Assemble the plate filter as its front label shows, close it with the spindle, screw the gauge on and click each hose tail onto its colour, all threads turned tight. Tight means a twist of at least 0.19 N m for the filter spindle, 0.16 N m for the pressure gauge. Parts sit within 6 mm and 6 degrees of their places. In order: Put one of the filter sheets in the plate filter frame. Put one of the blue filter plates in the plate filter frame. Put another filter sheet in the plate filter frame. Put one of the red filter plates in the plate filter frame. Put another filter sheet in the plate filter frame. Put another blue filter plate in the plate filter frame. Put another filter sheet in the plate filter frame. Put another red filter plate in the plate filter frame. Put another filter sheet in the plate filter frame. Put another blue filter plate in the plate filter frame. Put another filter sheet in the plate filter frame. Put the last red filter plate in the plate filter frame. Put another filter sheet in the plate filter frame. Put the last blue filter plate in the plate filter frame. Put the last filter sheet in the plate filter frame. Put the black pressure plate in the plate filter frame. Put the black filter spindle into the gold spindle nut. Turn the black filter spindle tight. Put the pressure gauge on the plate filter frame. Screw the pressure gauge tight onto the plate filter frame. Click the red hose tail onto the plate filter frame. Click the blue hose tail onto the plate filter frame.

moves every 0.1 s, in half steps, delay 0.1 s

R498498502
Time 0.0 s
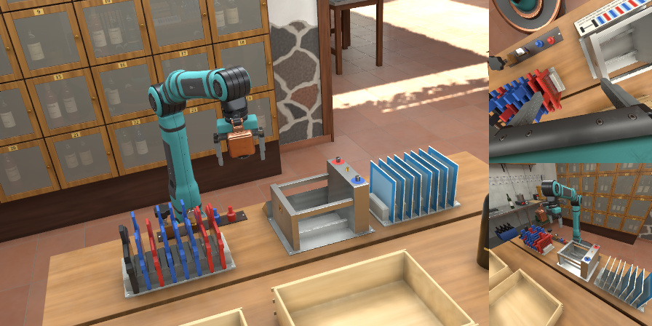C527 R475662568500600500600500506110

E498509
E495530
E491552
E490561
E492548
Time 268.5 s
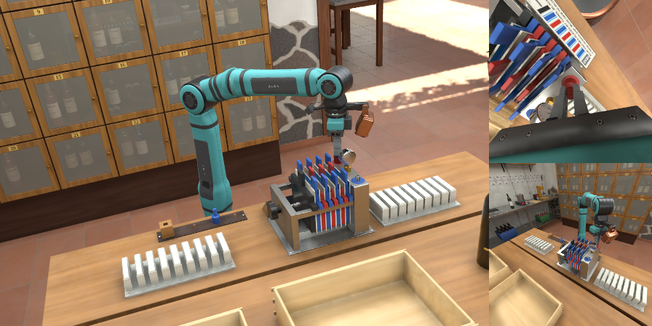C527 R549681598500600500525500597013

hold
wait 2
R496480501
R497454503
R494426502502500499500
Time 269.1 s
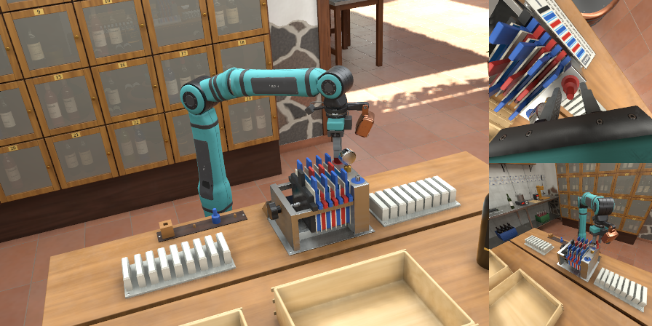C527 R549680598500600500525500597036

R492412502
R478420502501508502500
R457444503501518502500
R424472502500532500500
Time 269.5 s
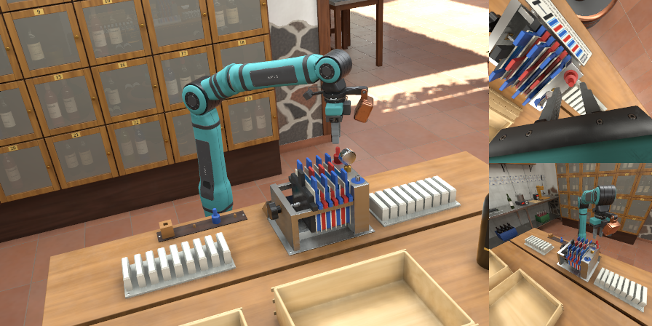C527 R548667598500600501526499597036

R394494502500542500500
R373504502500552500500
R364508504498556501500
R362508503498558501500
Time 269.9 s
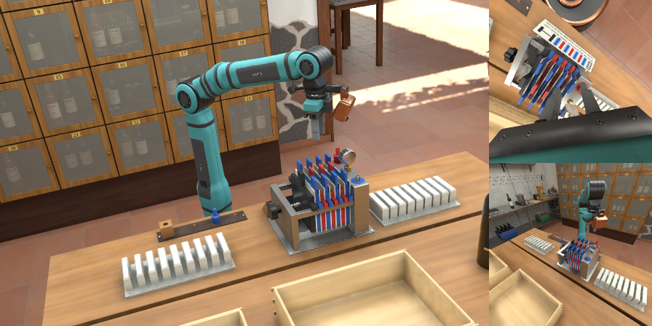C527 R532664598500600501548499588036

R361510502498558501500
R362514501498554501500
R363522500499550501500
R367532499499544502500
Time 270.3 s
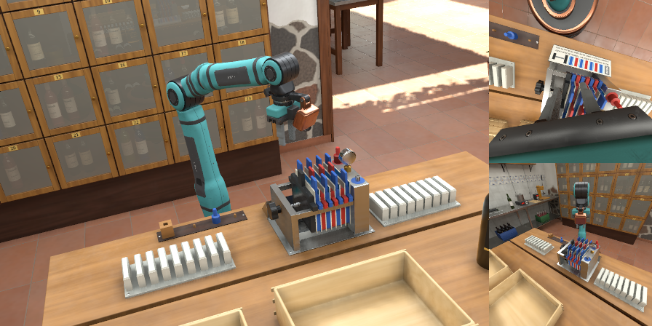C527 R507666598500600501576499565036

R369542495499540502500
R374554493499532502500
R379562492499524502500
R382570491499518502500
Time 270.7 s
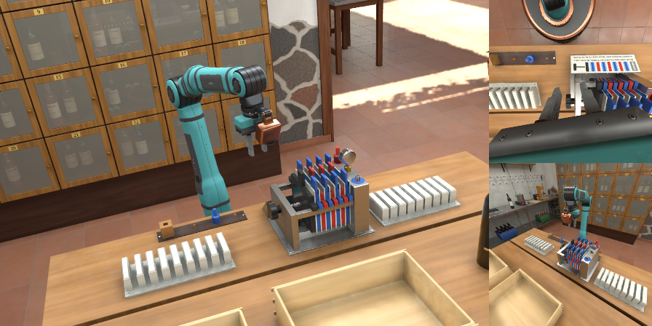C527 R484673597501600501590499544036

R383574492499516502500
R385576491499516502500
R386576490499516502500
R397580491499514502500
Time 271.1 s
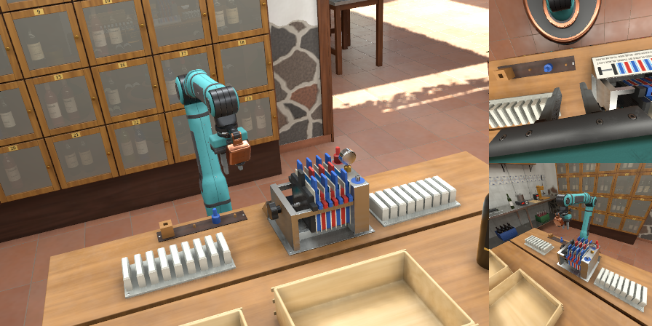C527 R463686595501600501594499534036

R415588491499510502500
R441584495
R466572496
R484546498
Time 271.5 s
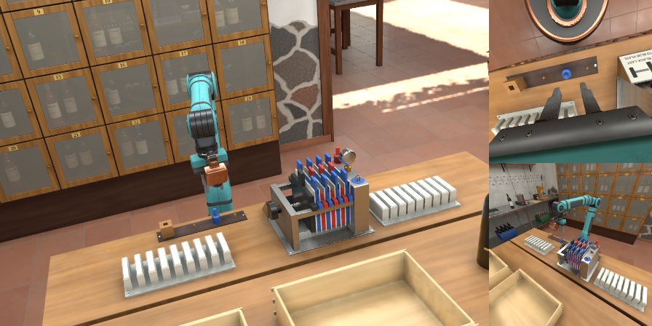C527 R448701594501600501596499527036

R494522500
R498506501499500502500
hold
hold
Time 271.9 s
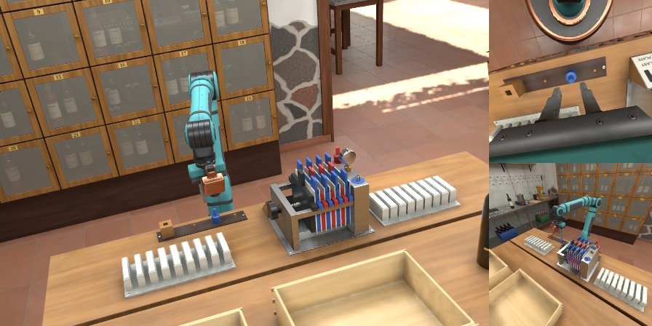C527 R445707593500600501596500527036

hold
hold
R502498501
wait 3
R501518502498500499497
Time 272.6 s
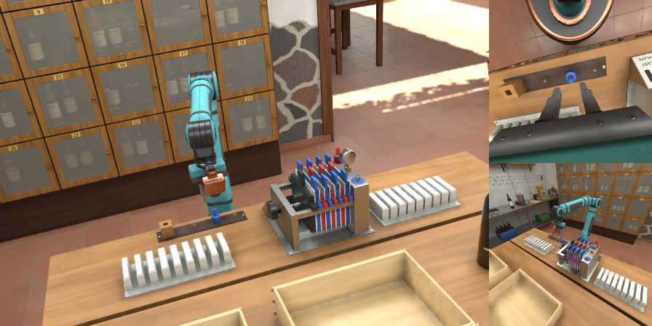C527 R446707593500600501596500527036

R503538503
R503556503498502499500
R501560502
R499558502
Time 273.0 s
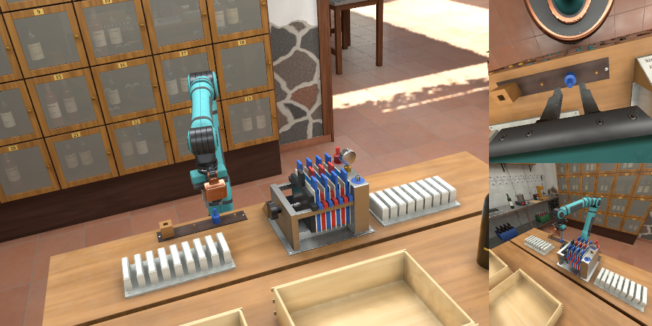C527 R446714593500600500596500526033

R499548502
R499530502
hold
hold
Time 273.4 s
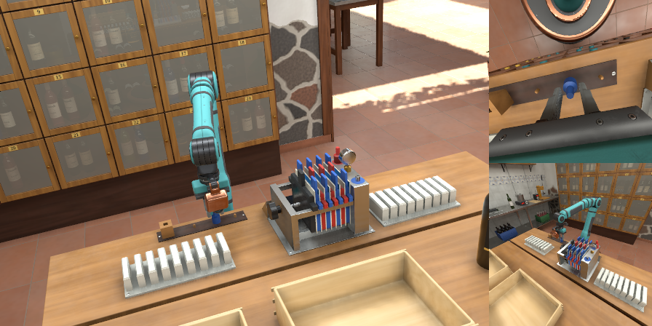C527 R446723594500600500597500526033

hold
R501498502500500500467
hold
hold
hold
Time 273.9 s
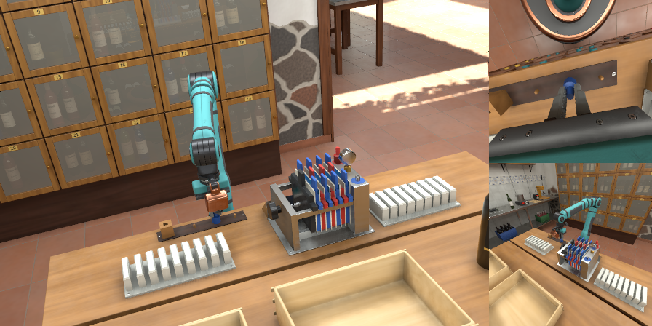C527 R446723594500600500597500526012

R499494502
R499478502
R500456500
R504426499
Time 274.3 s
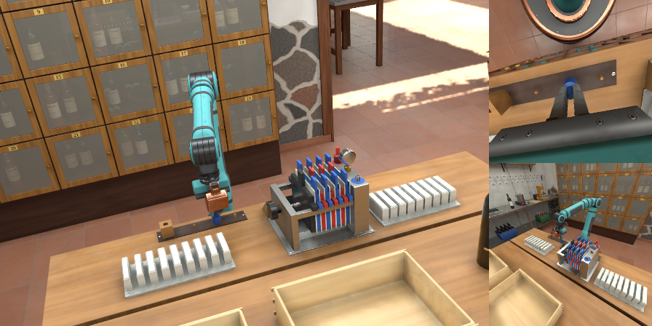C527 R446722594500600500597500526012

R513406497
R536398491
R560402483
R583410477
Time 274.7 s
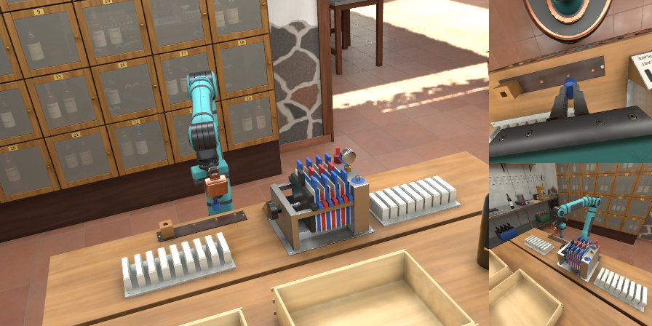C527 R448707593500600499597500526012

R594416473
R598420473
R599420471
R599420471
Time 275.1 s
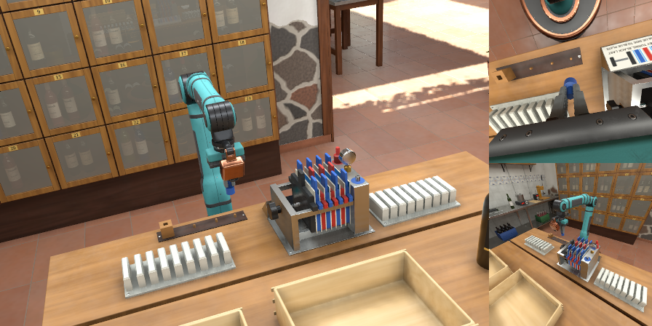C527 R462693589499600500597501526012

R599418471
R600420473
R602424474
R609434473
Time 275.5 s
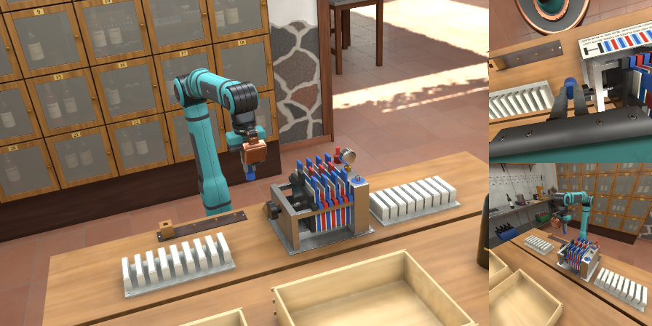C527 R481677583500600500597501526012

R615444473
R621460472
R623474473
R625486475
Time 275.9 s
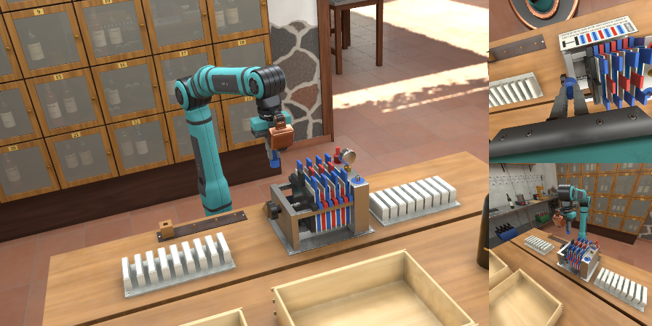C527 R501667578500600500597501526012

R626494478
R628498478
R628500478
R626500478
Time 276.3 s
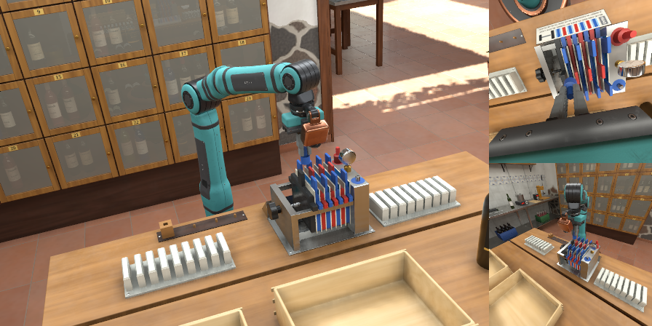C527 R521665573499600500597501526012

R624498477
R616500477
R605504480
R578520486
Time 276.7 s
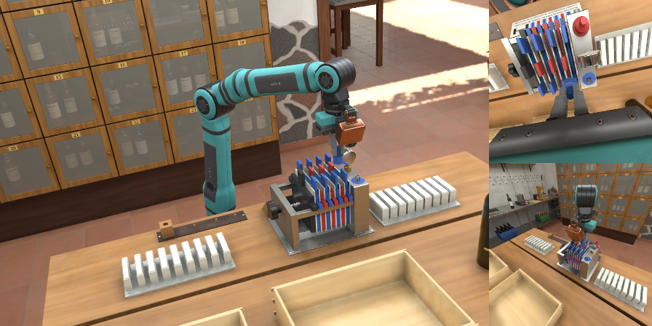C527 R547665568499600500597501526012

R550534493
R521544497
R504544501
R498528501
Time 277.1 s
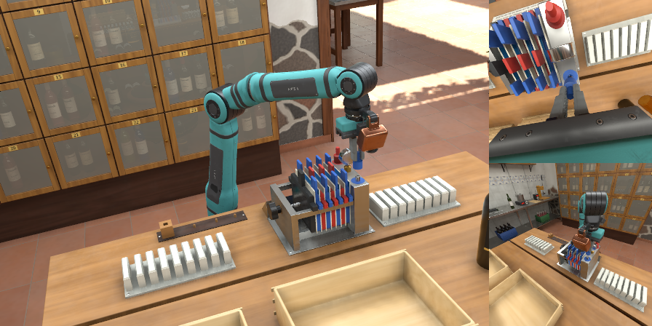C527 R558671566500600500597500526012

hold
R498500501
hold
hold
hold
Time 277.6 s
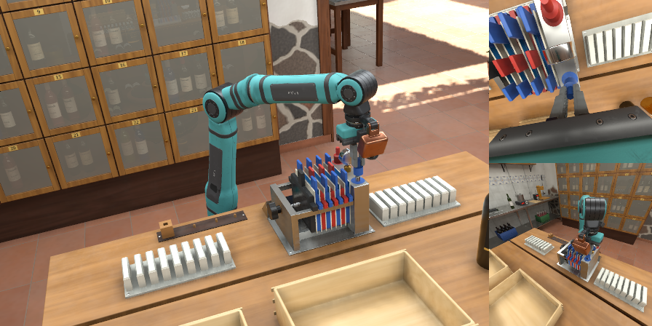C527 R558675566500600500597500526012

hold
R495496503
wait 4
R498500501
R498504501
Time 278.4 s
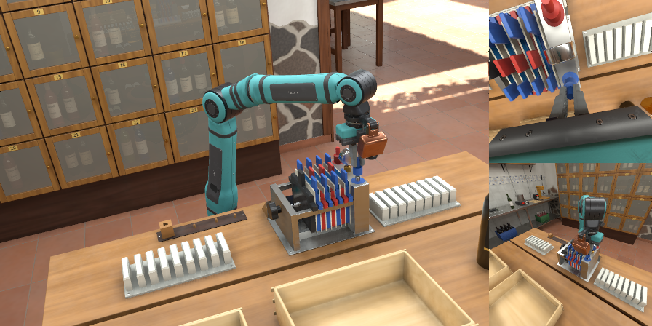C527 R558675566500600500597500526012

R498508501
R498508501
R498508501
R498510501
